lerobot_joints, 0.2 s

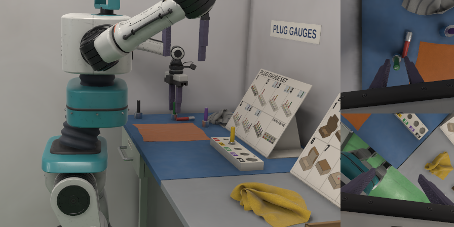R joints 123 36 -78 114 -51 105 -133, 300 -120 1198, 0 0 -100, 64 -77 0, 128. L joints 69 84 -83 85 89 -77 25, 393 559 873, 0 0 -100, 40 -92 0, 42. Torso joints 394. Base. Camera 42 -1530 1350, 15 96 -23, 99 -15 3
{"right_j1.pos": 123.5, "right_j2.pos": 35.6, "right_j3.pos": -78.4, "right_j4.pos": 114.0, "right_j5.pos": -51.2, "right_j6.pos": 104.8, "right_j7.pos": -133.2, "right_grip.pos": 100, "left_j1.pos": 69.3, "left_j2.pos": 83.7, "left_j3.pos": -82.6, "left_j4.pos": 85.2, "left_j5.pos": 88.8, "left_j6.pos": -76.8, "left_j7.pos": 24.8, "left_grip.pos": 33, "t1.pos": 393.7, "forward.pos": 0.0, "left.pos": 0.0, "turn_left.pos": 0.0}

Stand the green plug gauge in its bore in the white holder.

{"right_j1.pos": 123.5, "right_j2.pos": 35.6, "right_j3.pos": -78.4, "right_j4.pos": 114.0, "right_j5.pos": -51.2, "right_j6.pos": 104.8, "right_j7.pos": -133.2, "right_grip.pos": 100, "left_j1.pos": 69.3, "left_j2.pos": 83.7, "left_j3.pos": -82.6, "left_j4.pos": 85.3, "left_j5.pos": 88.8, "left_j6.pos": -76.8, "left_j7.pos": 24.8, "left_grip.pos": 2, "t1.pos": 393.7, "forward.pos": 0.1, "left.pos": 0.0, "turn_left.pos": 0.0}
